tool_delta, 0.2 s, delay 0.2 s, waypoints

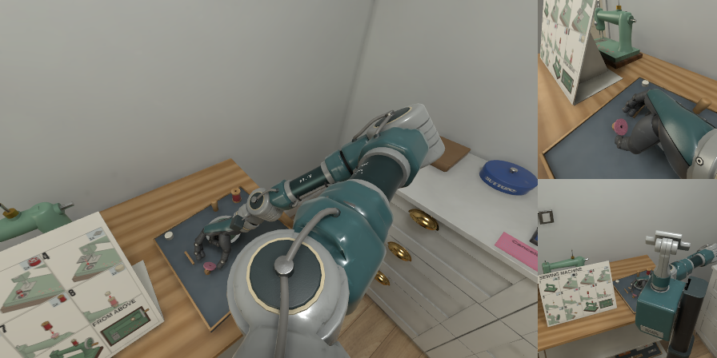R -159 575 300, -26 83 -50, -90 -3 43, 46, tips 15 16 125, 23 77 125, 6 77 125, -9 40 66, -21 39 60. Base. Head -80 43. Camera 615, 0 68 73, 100 0 0

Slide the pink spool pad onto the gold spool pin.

R499499511500503500499t500500500i500500500m500500500r500500500l500500499 B500500500 E501500
